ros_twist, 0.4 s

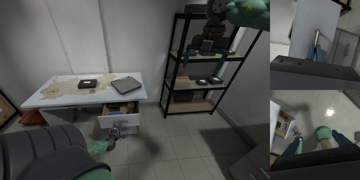R 630 124 684, 0 0 -100, 0 -100 0, 110. L 512 546 65, 91 39 -16, -12 -12 -99, 9. Camera 128 61 876, 62 52 -58, 64 -77 0

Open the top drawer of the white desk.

right_twist: {linear: {x: -0.001, y: 0.000, z: 0.000}, angular: {x: 0.00, y: 0.00, z: 0.00}}
right_gripper: {position: 0.110}
left_twist: {linear: {x: -0.095, y: -0.097, z: 0.003}, angular: {x: 0.00, y: 0.00, z: 0.04}}
left_gripper: {position: 0.001}
